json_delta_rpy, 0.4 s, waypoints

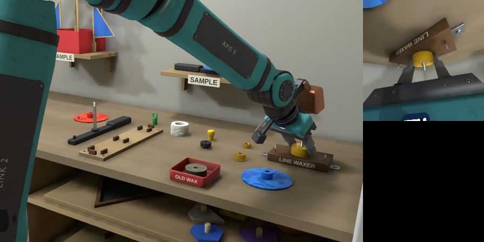R 844 -84 42, 66 -7 -75, 11 99 0, 48. Camera -42 -544 370, 67 69 -28, 72 -69 4

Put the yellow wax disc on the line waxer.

{"arm": {"position": {"x": 0.1, "y": 0.0, "z": -0.4}, "grip": 0.57}}
